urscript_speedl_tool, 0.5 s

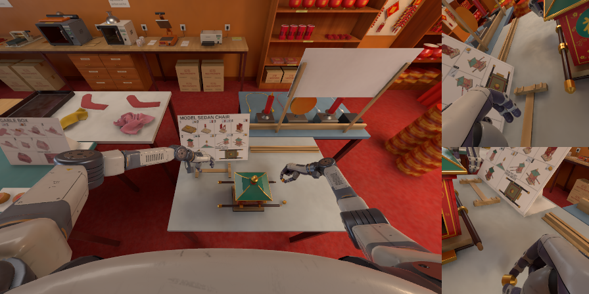R 354 759 376, -36 90 -26, -64 -3 77, 2, tips 17 34 124, 16 59 125, 7 45 62, -10 43 56, -22 42 51. L -83 720 427, 8 100 -3, -87 6 -49, 52, tips 15 -13 124, 24 -80 125, 6 -80 125, -10 -40 66, -21 -39 59. Base. Head 0 51. Camera 1612, 0 78 63, 100 0 0

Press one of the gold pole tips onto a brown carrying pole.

speedl(in_tool([0.008, -0.001, -0.015, -0.53, 0.71, 0.68]), a=5) # right
rq_move(255) # right
set_thumb([0.000, 0.000, 0.000]) # right
set_index([0.000, 0.000, 0.000]) # right
set_middle([0.000, 0.000, 0.000]) # right
set_ring([0.000, 0.000, 0.000]) # right
set_little([0.000, 0.000, 0.000]) # right
speedl(in_tool([0.113, 0.049, 0.033, 0.11, -0.01, 0.84]), a=5) # left
rq_move(119) # left
set_thumb([0.000, 0.000, 0.000]) # left
set_index([0.000, 0.000, 0.000]) # left
set_middle([0.000, 0.000, 0.000]) # left
set_ring([0.000, 0.000, 0.000]) # left
set_little([0.000, 0.000, 0.000]) # left
set_base([0.000, 0.000, 0.000])
set_head([0.00, 0.00])
